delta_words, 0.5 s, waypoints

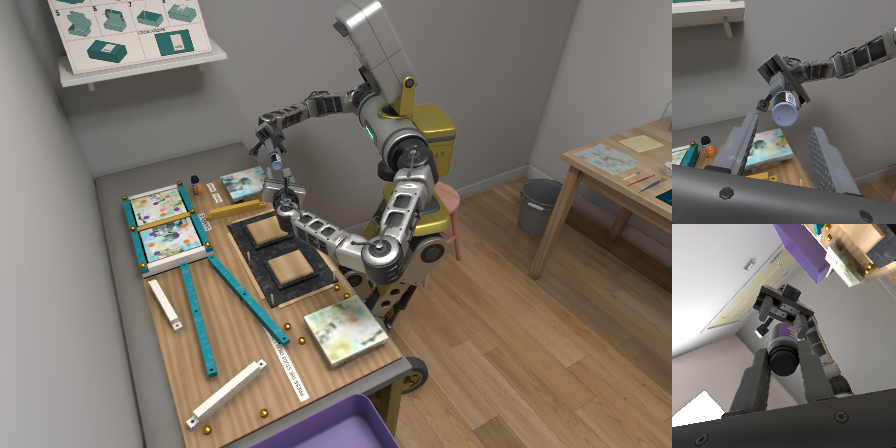R -195 692 1176, 23 0 -97, 49 86 12, 27. L -172 692 1073, -23 0 97, 91 34 22, 50. Base. Camera 944, -1 63 77, 100 1 0

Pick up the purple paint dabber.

R right 0 tipaway 0 close 27 L left 3 down 1 away 18 tipaway 0 B500500500
